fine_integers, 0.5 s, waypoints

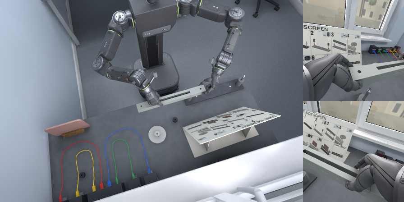R 612 -121 189, 0 44 -90, 100 0 0, 22, tips 12 16 104, 12 63 105, 5 38 53, -8 36 47, -18 35 43. L 615 124 188, -1 -77 -64, -100 1 0, 23, tips 13 -14 104, 12 -60 105, 5 -37 53, -8 -36 47, -18 -35 43. Base. Camera 983 -224 1135, -38 5 -92, 28 96 -6
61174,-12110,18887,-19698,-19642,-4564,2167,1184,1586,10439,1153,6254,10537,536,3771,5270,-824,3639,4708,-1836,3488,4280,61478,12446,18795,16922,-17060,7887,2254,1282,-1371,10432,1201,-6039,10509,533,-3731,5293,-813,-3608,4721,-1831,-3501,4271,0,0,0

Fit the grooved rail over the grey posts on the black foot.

60886,9325,19429,-19661,-19647,-4591,670,1437,3793,9885,1483,4169,9994,537,3773,5262,-831,3657,4701,-1808,3490,4278,61362,33901,19367,16985,-17000,7935,728,1706,-3679,9928,1498,-4052,9932,532,-3682,5359,-820,-3634,4719,-1791,-3457,4320,3,14,0
